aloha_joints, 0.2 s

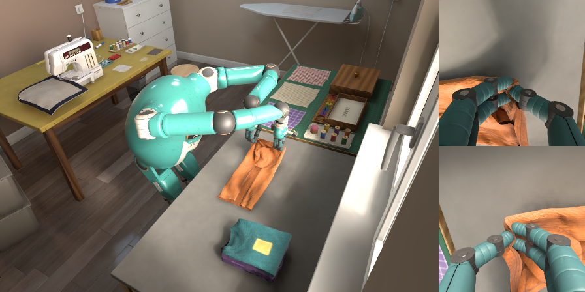R joints 128 15 -95 60 -66 69 -21, 525 164 82, 0 17 -99, -4 -99 -17, 0, tips 0 -6 143, 12 7 145, -12 6 145. L joints 103 63 -70 129 -90 98 167, 386 161 83, 1 16 -99, 21 97 16, 0, tips 0 6 143, 12 -7 145, -12 -7 145. Torso joints 392. Base. Camera 920 -1004 1066, -42 66 -62, 86 51 -5
[1.793, 1.103, -1.224, 2.257, -1.567, 1.703, 2.920, 0.00, 0.000, 0.006, 0.143, 0.012, -0.007, 0.145, -0.012, -0.007, 0.145, 2.231, 0.262, -1.661, 1.039, -1.155, 1.197, -0.363, 0.00, 0.000, -0.006, 0.143, 0.012, 0.007, 0.145, -0.012, 0.006, 0.145, 0.392, 0.000, 0.000, 0.000]

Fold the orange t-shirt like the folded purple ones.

[1.887, 1.020, -1.243, 2.207, -1.494, 1.760, 2.974, 0.00, 0.000, -0.010, 0.134, 0.012, 0.006, 0.139, -0.012, 0.008, 0.138, 2.244, 0.376, -1.638, 1.165, -1.148, 1.177, -0.349, 0.00, 0.000, 0.009, 0.134, 0.012, -0.008, 0.138, -0.012, -0.007, 0.139, 0.392, 0.000, 0.000, 0.000]
